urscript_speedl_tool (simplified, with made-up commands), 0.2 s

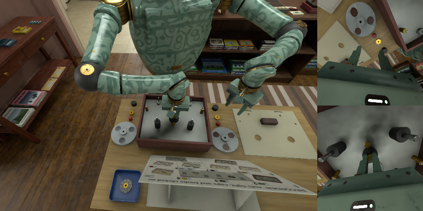R 57 580 372, 0 100 -1, -100 0 8, 14. L 311 518 368, 0 100 -1, -59 1 81, 50. Base. Camera 671, -2 80 60, 100 3 0

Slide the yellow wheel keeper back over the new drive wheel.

right: speedl(in_tool([0.000, 0.000, 0.000, 0.00, 0.00, 0.00]), a=5)
right: rq_move(167)
left: speedl(in_tool([0.000, 0.000, 0.000, 0.00, 0.00, 0.00]), a=5)
left: rq_move(138)
set_base([0.000, 0.000, 0.00])
